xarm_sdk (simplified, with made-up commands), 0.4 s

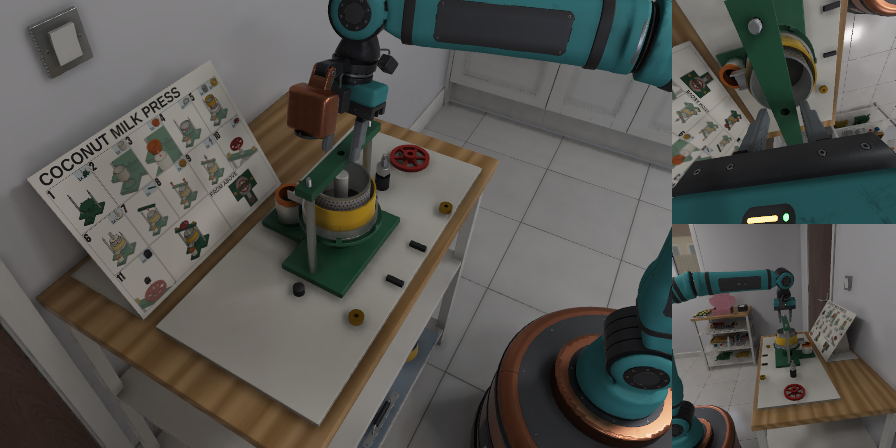R 626 292 246, -4 25 -97, -99 -12 1, 43. Camera 183 838 792, 44 -53 -72, -77 -64 0
arm.set_servo_cartesian([625.6, 292.2, 245.9, 179.7, 14.7, -83.0])
arm.set_gripper_position(332)

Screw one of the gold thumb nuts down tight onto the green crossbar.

arm.set_servo_cartesian([579.0, 334.6, 268.2, 180.7, 11.9, -78.7])
